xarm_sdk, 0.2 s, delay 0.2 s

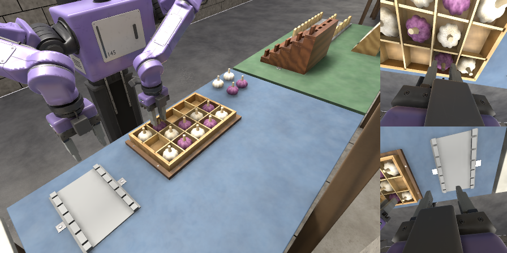R 452 -340 172, 0 0 -100, 1 -100 0, 60. L 382 -73 62, 0 0 -100, 2 -100 0, 32. Base. Camera 933 -426 582, -55 51 -66, 71 70 -5
right.set_servo_cartesian([452.4, -340.0, 172.4, 179.9, -0.1, 0.8])
right.set_gripper_position(544)
left.set_servo_cartesian([382.4, -72.6, 62.3, 179.9, 0.2, 1.1])
left.set_gripper_position(292)
base.move(0.0, 0.0, 0.0)

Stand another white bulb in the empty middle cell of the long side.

right.set_servo_cartesian([452.1, -339.9, 172.7, 179.9, -0.2, 0.9])
left.set_servo_cartesian([376.0, -10.2, 94.7, 179.9, 0.1, 1.0])
